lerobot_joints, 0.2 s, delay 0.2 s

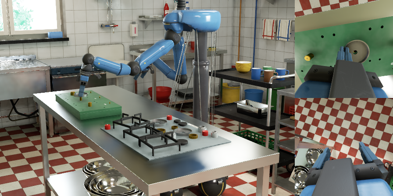R joints 26 -14 140 0 -91 0, 396 -368 35, 51 -25 -82, -43 -90 0, 94. L joints 37 53 59 5 -98 -21, 630 602 101, 24 7 -97, 24 -97 -1, 5. Torso joints 610. Base. Camera -69 3027 650, 11 -97 -23, -99 -11 -1
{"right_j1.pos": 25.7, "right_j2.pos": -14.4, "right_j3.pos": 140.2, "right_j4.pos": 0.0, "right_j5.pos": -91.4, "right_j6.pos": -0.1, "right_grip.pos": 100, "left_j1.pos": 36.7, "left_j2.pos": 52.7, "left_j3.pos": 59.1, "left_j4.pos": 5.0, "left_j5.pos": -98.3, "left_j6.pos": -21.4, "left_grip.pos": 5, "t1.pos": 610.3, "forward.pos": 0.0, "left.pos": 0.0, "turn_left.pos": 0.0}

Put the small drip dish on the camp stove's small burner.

{"right_j1.pos": 25.7, "right_j2.pos": -14.4, "right_j3.pos": 140.2, "right_j4.pos": 0.0, "right_j5.pos": -91.4, "right_j6.pos": -0.1, "right_grip.pos": 100, "left_j1.pos": 36.4, "left_j2.pos": 51.8, "left_j3.pos": 58.6, "left_j4.pos": 4.5, "left_j5.pos": -96.6, "left_j6.pos": -21.4, "left_grip.pos": 0, "t1.pos": 610.3, "forward.pos": -0.1, "left.pos": 0.1, "turn_left.pos": 0.0}
